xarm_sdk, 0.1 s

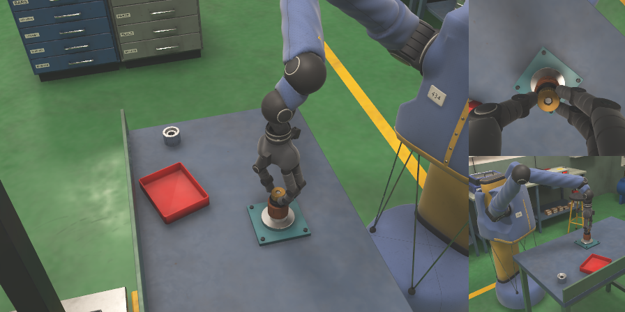R 792 -33 978, -1 0 -100, -23 97 0, 26, tips 0 -25 176, 15 23 178, -15 24 178. Base. Camera 1358 667 1886, -40 -64 -66, -82 57 -5
arm.set_servo_cartesian([792.2, -33.1, 978.2, 180.0, -0.6, -167.0])
arm.set_gripper_position(145)
arm.move_thumb(0.0, -24.9, 175.9)
arm.move_index(15.2, 23.1, 177.9)
arm.move_middle(-15.2, 24.2, 177.6)
base.move(0.0, 0.0, 0.0)

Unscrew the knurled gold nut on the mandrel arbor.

arm.set_servo_cartesian([794.1, -32.3, 978.8, 180.1, -0.1, -141.9])
arm.set_gripper_position(63)
arm.move_thumb(0.0, 4.7, 162.2)
arm.move_index(15.2, -0.6, 168.1)
arm.move_middle(-15.2, 1.4, 168.8)
